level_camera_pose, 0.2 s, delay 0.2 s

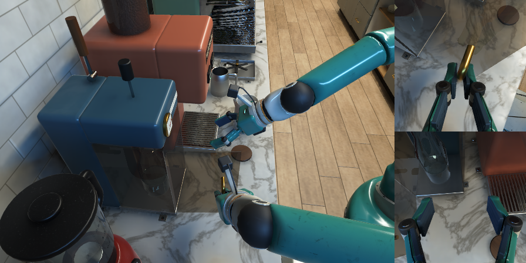R 33 524 517, -77 62 16, 20 0 98, 74. L 38 573 349, -19 72 67, 96 -1 28, 8. Camera 1639, -3 71 71, 100 4 0
R508631379423562516520500598074 L510643337481572567596499528008

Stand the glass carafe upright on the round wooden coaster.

R493634366411542518520500598074 L507643331488572568598500518000
